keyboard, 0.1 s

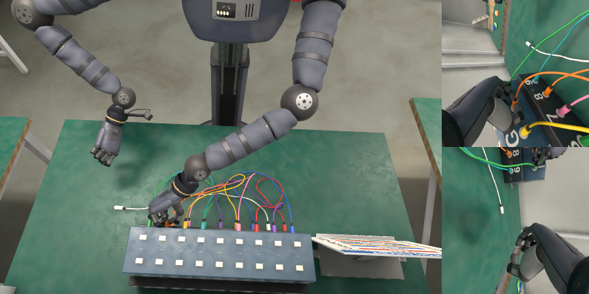R -388 851 433, -67 72 -16, 22 0 -98, 10, tips 18 30 106, 18 64 107, 6 44 74, -10 40 66, -21 39 60. L -144 835 196, 4 74 -67, 100 -8 -4, 1, tips 22 -36 105, 18 -59 107, 6 -45 62, -11 -44 56, -22 -42 51. Base. Camera 1760, 2 87 49, 100 -2 0

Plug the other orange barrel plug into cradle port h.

L> x1 thumb -1 0 0
